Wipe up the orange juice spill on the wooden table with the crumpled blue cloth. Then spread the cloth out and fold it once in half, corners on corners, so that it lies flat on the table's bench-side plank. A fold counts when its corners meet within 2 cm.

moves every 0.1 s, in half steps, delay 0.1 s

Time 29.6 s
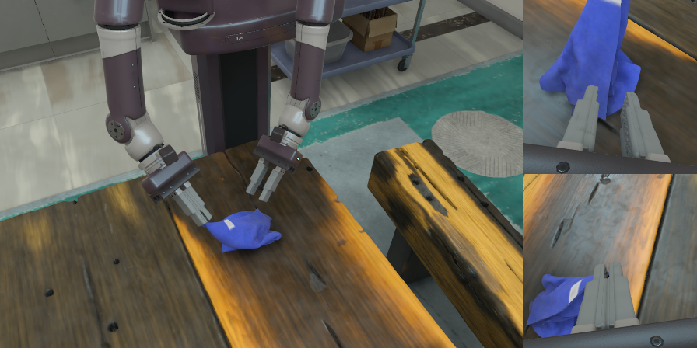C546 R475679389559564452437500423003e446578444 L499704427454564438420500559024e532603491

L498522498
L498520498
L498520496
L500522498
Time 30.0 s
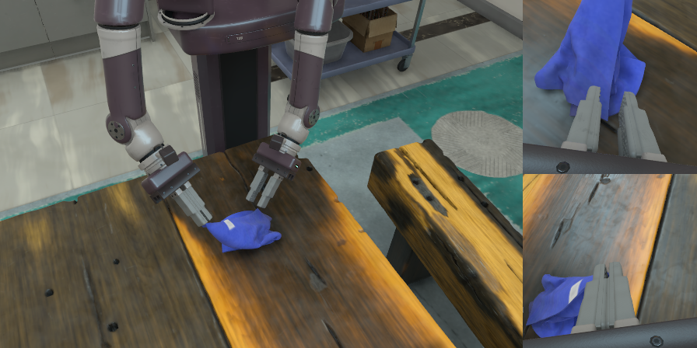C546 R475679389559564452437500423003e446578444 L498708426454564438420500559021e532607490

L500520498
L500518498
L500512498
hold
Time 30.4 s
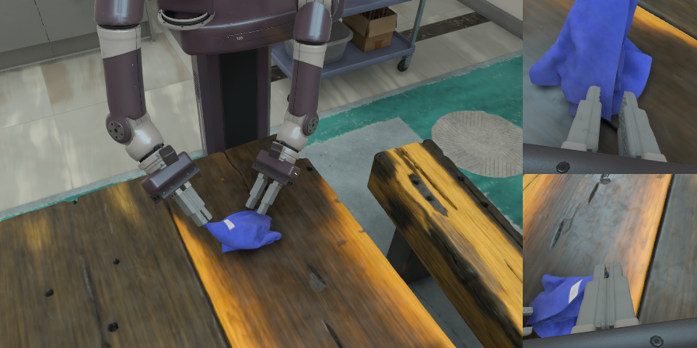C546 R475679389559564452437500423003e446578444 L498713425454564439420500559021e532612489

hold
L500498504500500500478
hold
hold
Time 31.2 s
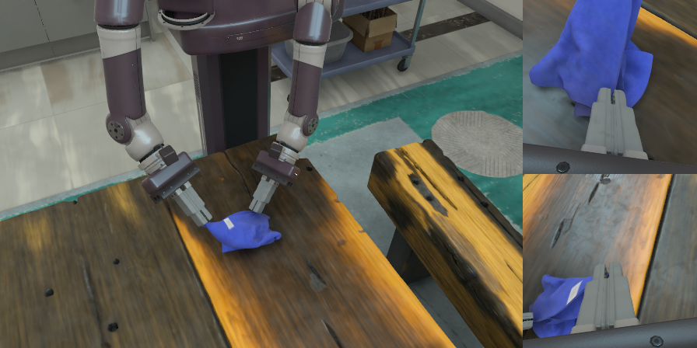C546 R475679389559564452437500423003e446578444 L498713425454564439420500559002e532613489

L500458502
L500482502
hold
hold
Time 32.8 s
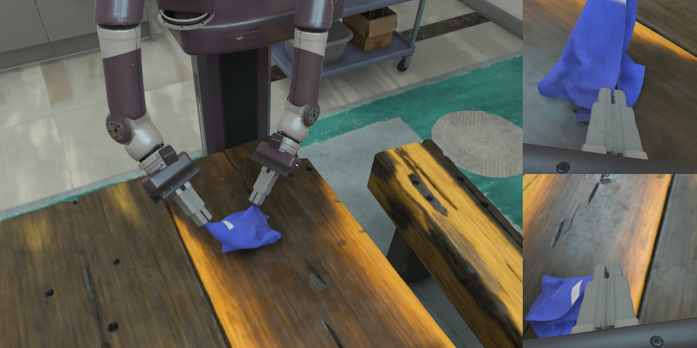C546 R475679389559564452437500423003e446578444 L498706425454564439420500559001e532606490

hold
hold
hold
hold
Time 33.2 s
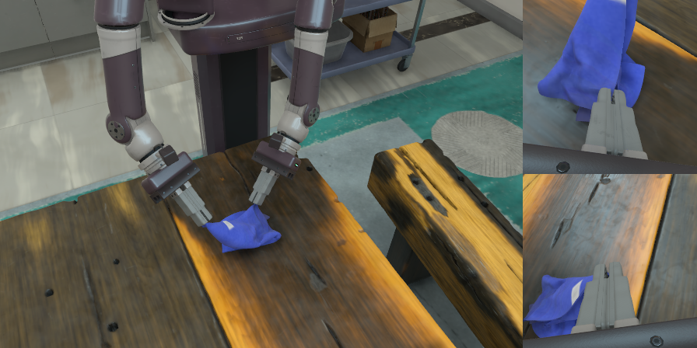C546 R475679389559564452437500423003e446578444 L498706425454564439420500559001e532606490

hold
hold
hold
hold
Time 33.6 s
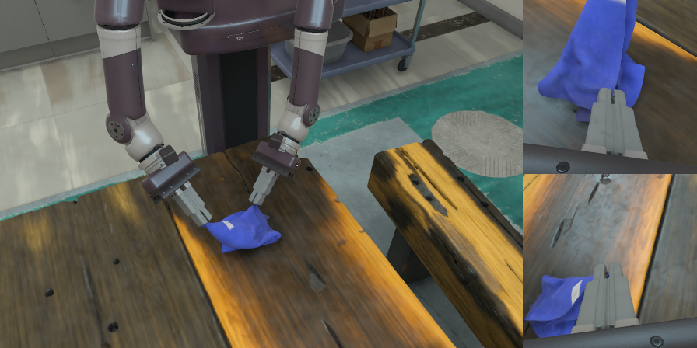C546 R475679389559564452437500423003e446578444 L498706425454564439420500559001e532606490

hold
hold
hold
hold
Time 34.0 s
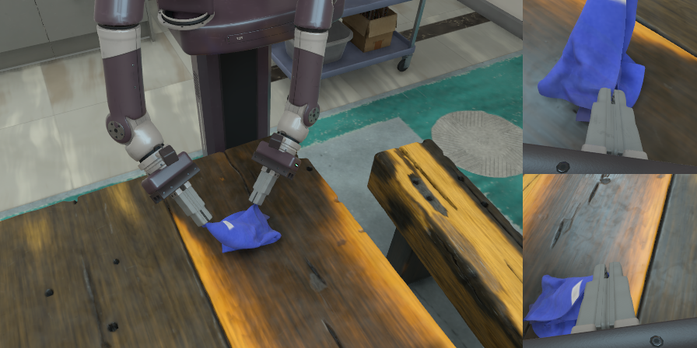C546 R475679389559564452437500423003e446578444 L498706425454564439420500559001e532606490

hold
hold
hold
hold
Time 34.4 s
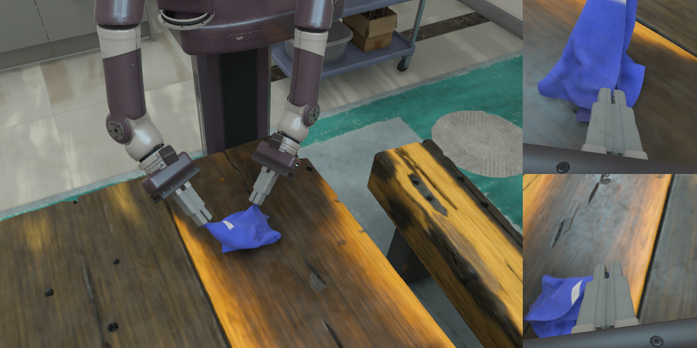C546 R475679389559564452437500423003e446578444 L498706425454564439420500559001e532606490

hold
hold
hold
hold
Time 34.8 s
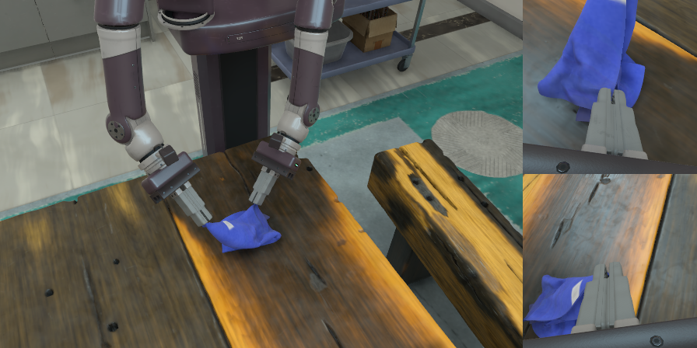C546 R475679389559564452437500423003e446578444 L498706425454564439420500559001e532606490

hold
hold
hold
R495472532500498500500 L513462522498504500500
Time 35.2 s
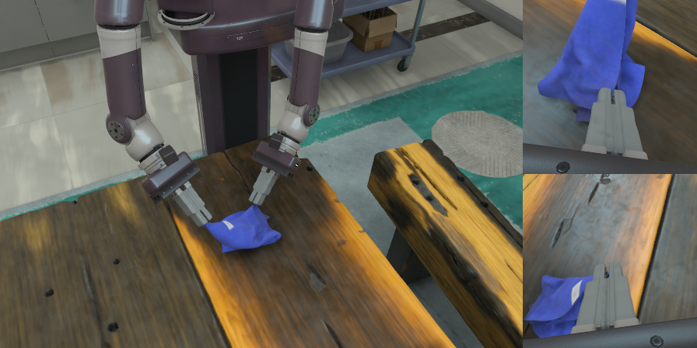C546 R475679389559564452437500423003e446578444 L498706425454564439420500559001e532606490

R490448562500496500500 L525428541498506500500
R490436578498494500500 L530414553500508500500
R491440580 L528416555500510500500
R490442578500494500500 L528416551502510500500
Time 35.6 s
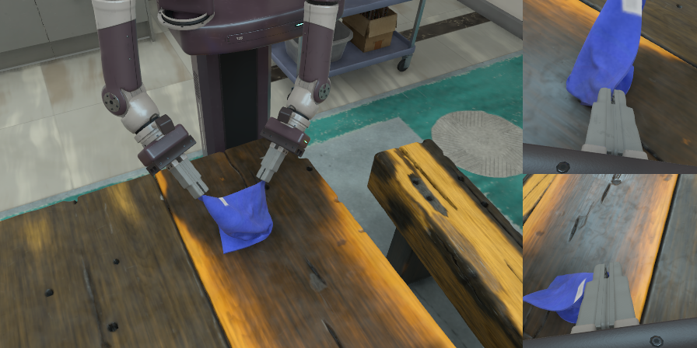C546 R473669402560564452438499421003e445569451 L503692434452564440422501563001e536593494

R490444576 L526416549502510500500
R492444576502494498500 L526414549500510500500
R494446578502492498500 L526414551500510500500
R494448578 L524414549500510500500
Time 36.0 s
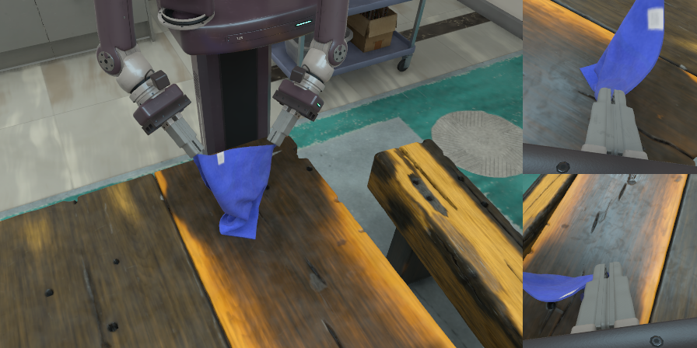C546 R471657418561564454440499420003e443556464 L509674444448564443426501568001e541575504

R496454574500494500500 L523416547502510500500
R498470564500494500500 L521418545502510500500
R498490552502494498500 L519426543500510500500
R501516528502494498500 L517448537
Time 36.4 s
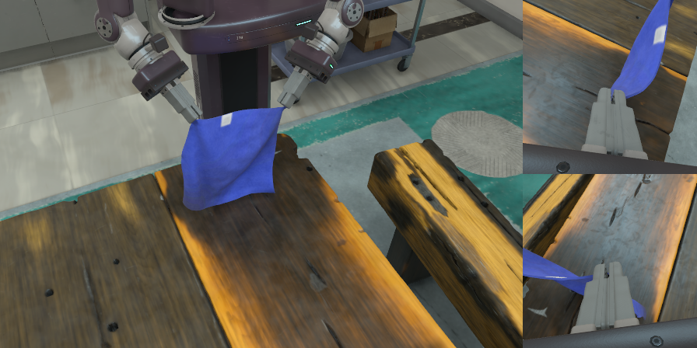C546 R470649433563564456443499418003e444547476 L514656454445564446431501572001e545559515

R504538504 L517474529
R511548478500496500500e484538444 L512510510
R519548463 L512538490500498502500
R524544451498496502500 L517550469500494502500
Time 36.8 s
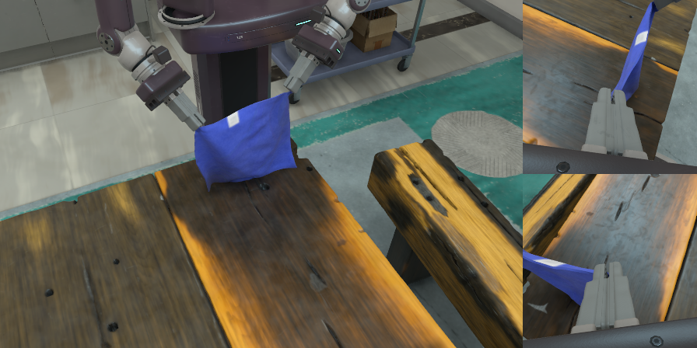C546 R471657432565564459446500416003e440553471 L517653458444564447432501573001e547553520

R528536445 L525548455500492500500
R532524439498498500500 L532540443500492498500
R534516433498498500500 L536530435498490500500
R534514431500496500500 L540520427498490500500
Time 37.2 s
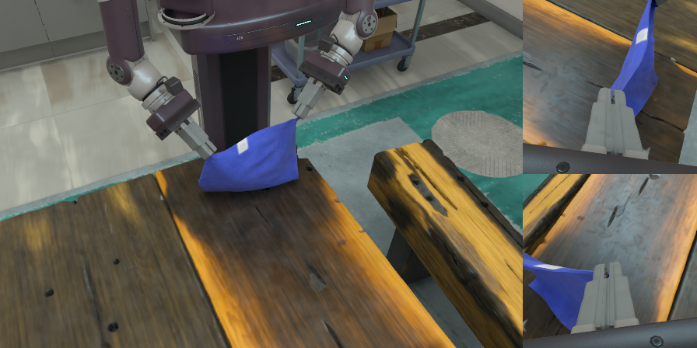C546 R477665419566564460448500414003e443561460 L522663447446564445429500570001e549562509

R534516431 L542516425498490500500
R532522433498496498500 L542516423498490500500
R532530435 L540522425498490500500
R530542439498498500500 L538534429498490498500
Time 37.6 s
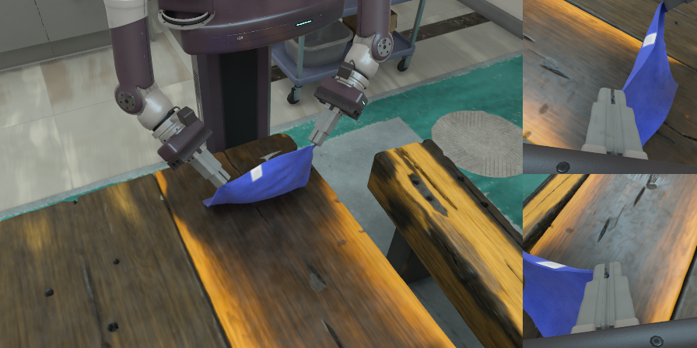C546 R485670404568563462451501413003e449567450 L530668431449563441424499565001e553569499

R526550443498496500500 L536544433498490498500
R524556445 L534554437498490500500
R524558447498498500500 L532560441498488500500
R524558447498498500500 L532562443496488500500
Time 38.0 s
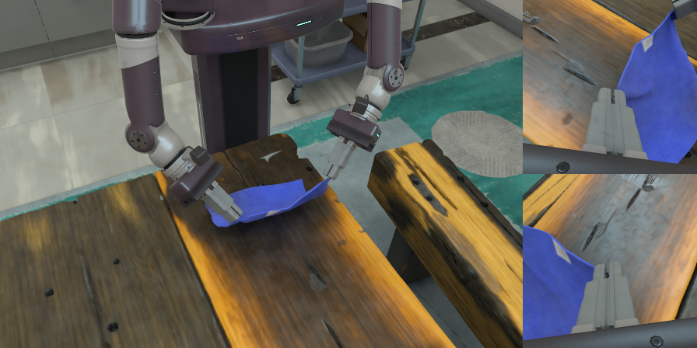C546 R491682391569563464453501411003e453580441 L537679416453563439421500561001e557581489

R524558447498496500500 L532562443496490500500
R524558447 L532564443498490500500e518562439
R526558447498498500500 L530564445498488500500
R526558447498498500500 L530566445498488498500
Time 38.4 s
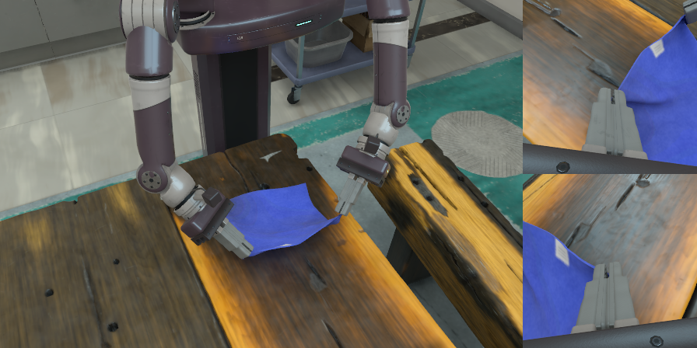C546 R497697378570562466456501410003e457600432 L543695402457562434416499555001e561600476

R524558449498496498500 L530562443498490498500
R524556447 L532560445498490500500
R522554449496498500500 L530558449498490500500
R513532470 L519536467498492500500
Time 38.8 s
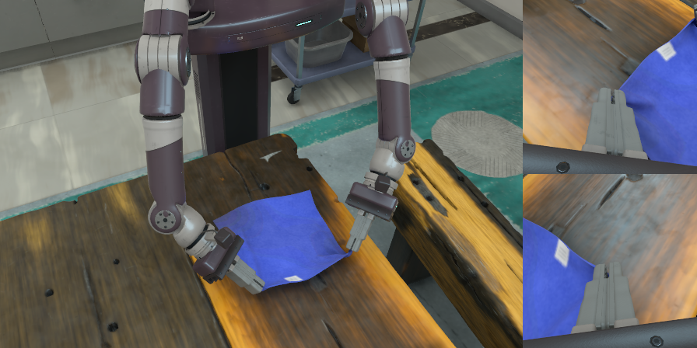C546 R502708368572562468459501409003e459615430 L549708391460562432414499550001e562615473

R504508490
hold
R500496504
hold
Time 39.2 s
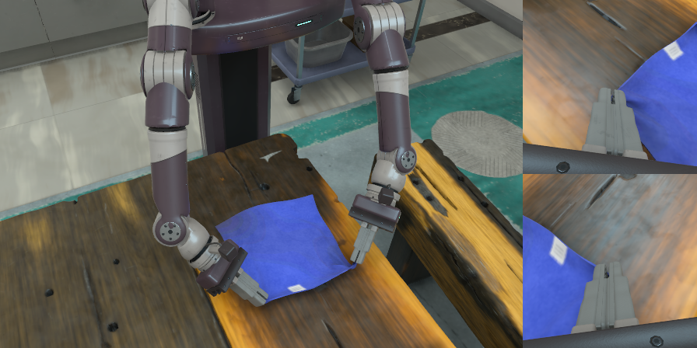C546 R503711365572561467459499409003e460623430 L550711388462561431412500548001e562622473

L502500502
R496484510 L498486510
R487454532500502502500 L489456528500500498500
R480434555502502502500 L478434549502502498500
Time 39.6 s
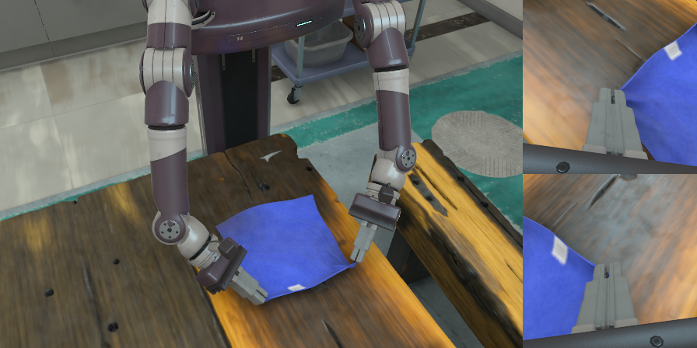C546 R501707368571562466458499409003e460616430 L550707390463562431412501548001e562617474

R474432569502500502500 L472434561
R470444573502500502500 L468446569502504500500
R468460577504502502500 L466462573504504500500
R466480579 L464480575504504500500
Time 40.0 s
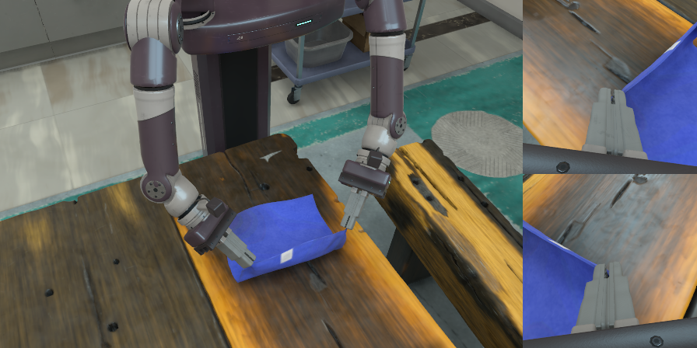C546 R496696380569563465456499410003e457601433 L544696403463563432413501549001e560602477

R466500579502502502500 L464502573502504500500
R470520573 L468522567502504500500
R474534561502502502500 L476536557502504500500
R478540553 L480542549
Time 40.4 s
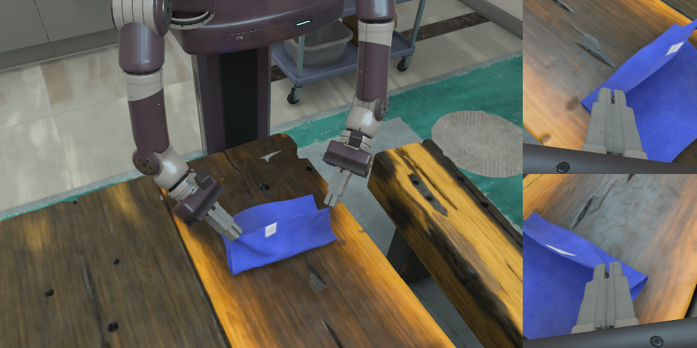C546 R489698396568564465454500411003e452595438 L537698417461564434414501551001e556596482

R480542549502502502500 L481544545502502500500
R483536541 L485536536
R493518522 L493516518
hold
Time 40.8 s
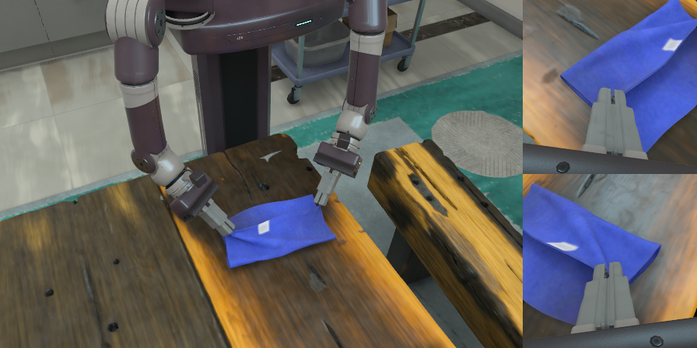C546 R485707405567565465453500412003e448601440 L534707425461565435415500552001e555602483

hold
L502498502
hold
R500496504
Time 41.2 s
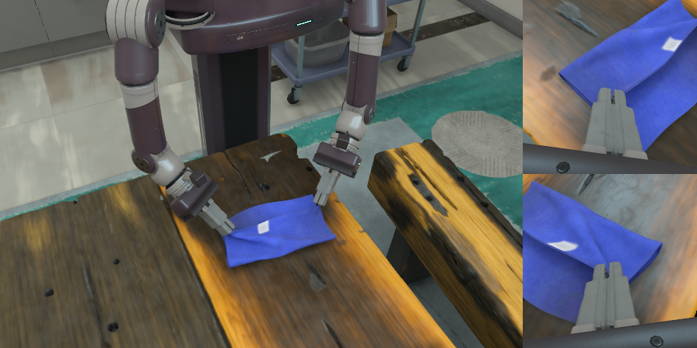C546 R485707405567565465453500412003e448602440 L534707425461565435415500552001e554603484

hold
hold
hold
R498506512 L497506518
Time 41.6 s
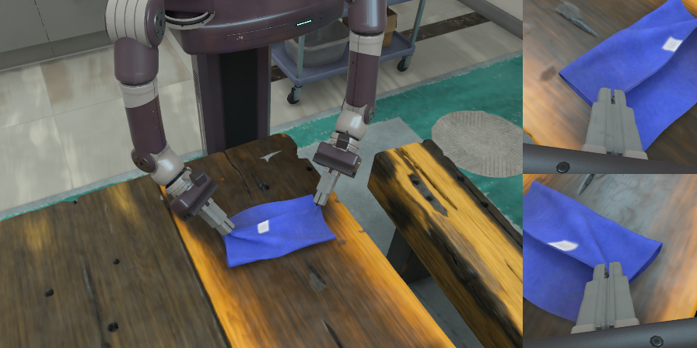C546 R485707405567565465453500412003e448601440 L534707425461565435415500552001e554603484

R493512522 L491514532
R491516526 L487516538500500500500
R491516526500500502500 L487516536
R491516524 L487518536502502500500
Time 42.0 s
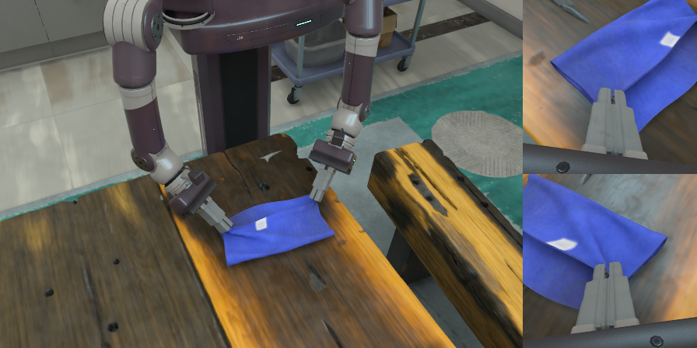C546 R483710409567565465453500412003e446604441 L532710432461566435414500552001e553605485

R491514524 L489516534
R495510516 L493510524
hold
hold
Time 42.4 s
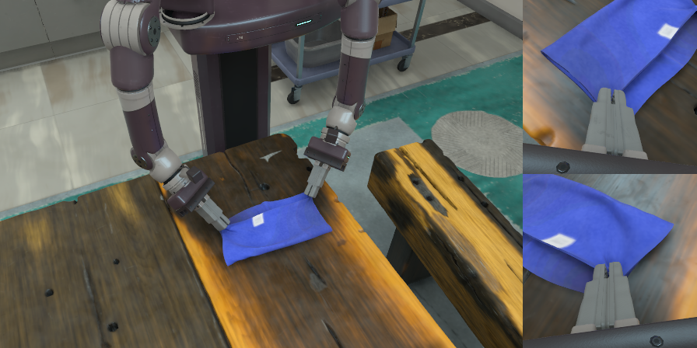C546 R481713412567566464453500412003e445606442 L530713437461566436415500553001e552606486

R502498504
R502498504500500500519 L502498502500500500520
R500496504
R500494502 L500496502
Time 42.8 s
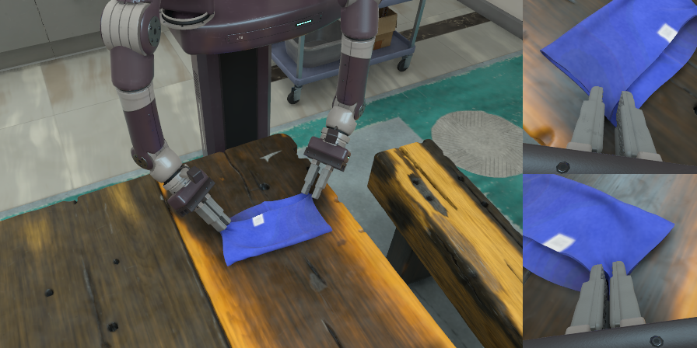C546 R481712413566566464453500412022e445606442 L530713437460566436415500553021e552606486

L500496504
R498498504 L500498508
R486498510 L503498518
R475496519 L503498532
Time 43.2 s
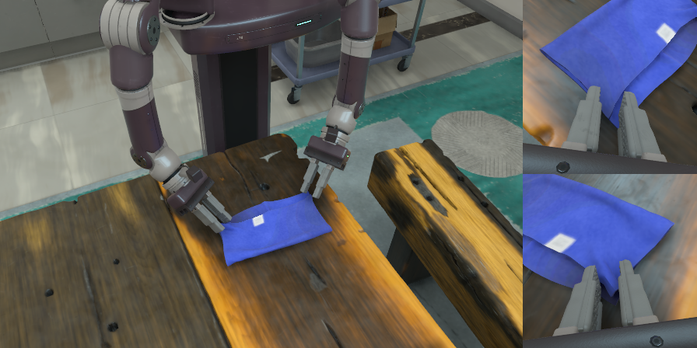C546 R480712413566566465453500412022e443606443 L530713438460566436415500553021e552606487

R471494523 L503496538e503498528
R471488523500500500538 L505490540498500500538
R473460519 L509458534
R474428515 L513426528500500500500
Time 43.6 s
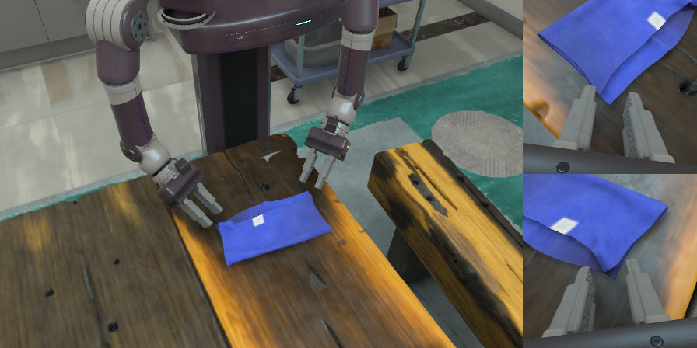C546 R474710417566566464453500412049e438605444 L531711445461566436415500553045e553605491

R480404513 L513404524
R486402510 L511404520
R494436506 L504438512
R500476502
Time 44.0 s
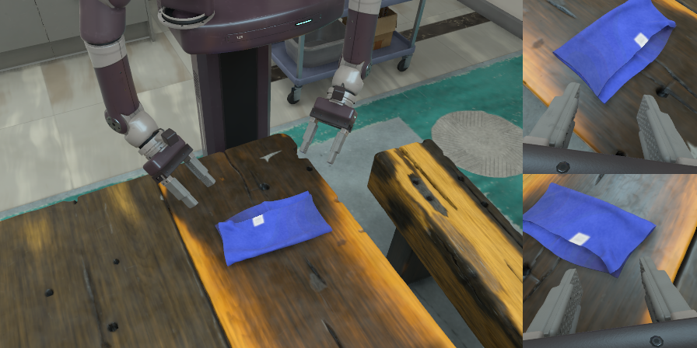C546 R470692419566566464452499412060e435587449 L533692450461566436415501552059e555587497

R502496500 L500496498
hold
hold
hold
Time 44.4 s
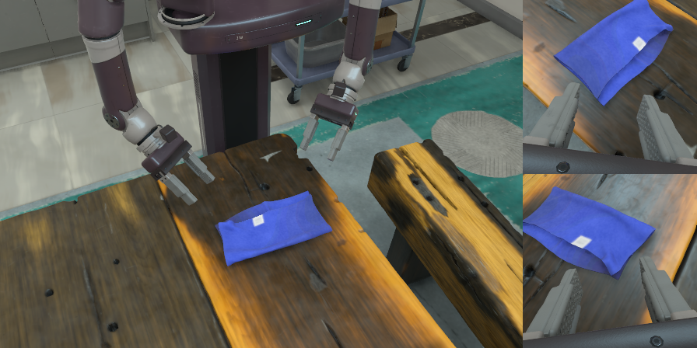C546 R470691419566566465453500412060e435584449 L533691449461566436415500553059e555584497

hold
hold
hold
hold
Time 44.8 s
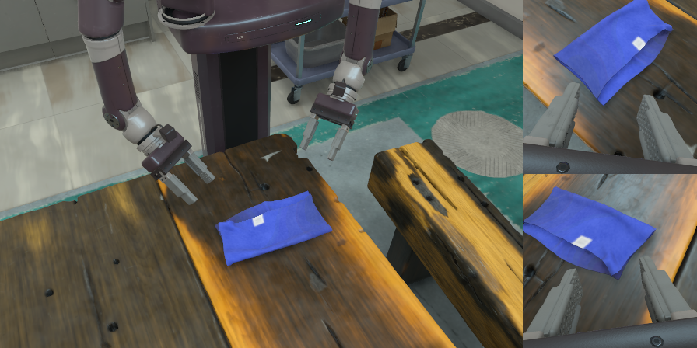C546 R470691419566566465453500412060e435584449 L533691450461566436415500553059e555584497

hold
hold
hold
hold
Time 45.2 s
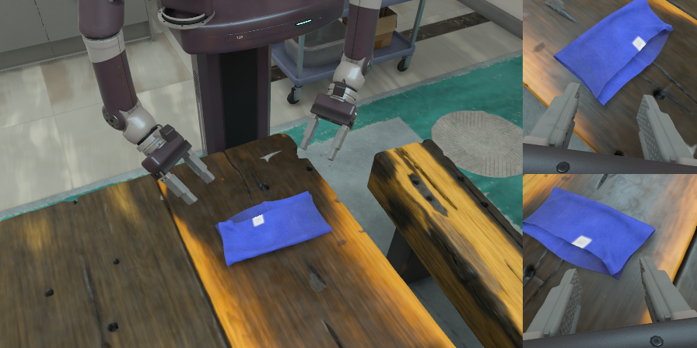C546 R470691419566566465453500412060e435584449 L533691450461566436415500553059e555584497

hold
hold
hold
hold
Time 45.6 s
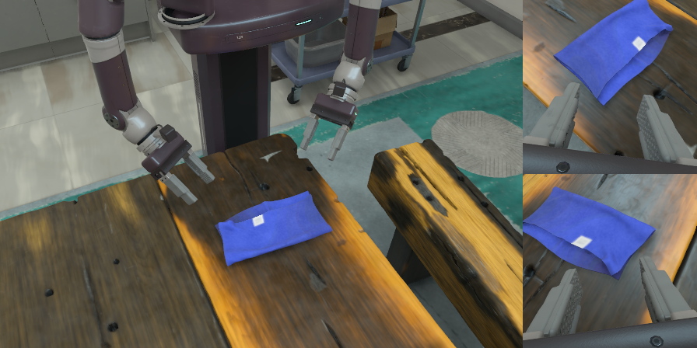C546 R470691419566566465453500412060e435584449 L533691450461566436415500553059e555584497

done
